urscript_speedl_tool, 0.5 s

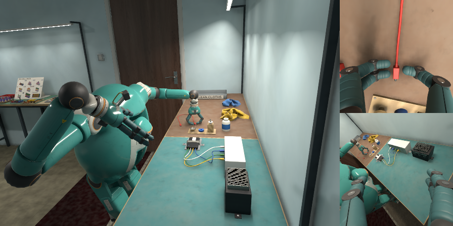R -124 263 687, 55 61 57, 46 35 -82, 126, tips 0 -75 146, 12 74 147, -12 74 147. L 147 632 1595, 1 100 0, 100 -1 5, 22, tips 0 20 129, 12 -19 130, -12 -19 130. Base. Camera 631, -2 31 95, 100 7 0

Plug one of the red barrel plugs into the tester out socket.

speedl(in_tool([0.000, 0.000, 0.000, 0.00, 0.00, 0.00]), a=5) # right
rq_move(0) # right
set_thumb([0.000, 0.000, 0.000]) # right
set_index([0.000, 0.000, 0.000]) # right
set_middle([0.000, 0.000, 0.000]) # right
speedl(in_tool([0.000, 0.000, -0.002, 0.00, 0.00, 0.00]), a=5) # left
rq_move(235) # left
set_thumb([0.000, -0.012, 0.000]) # left
set_index([0.000, 0.017, 0.000]) # left
set_middle([0.000, 0.016, -0.001]) # left
set_base([0.000, 0.000, 0.000])
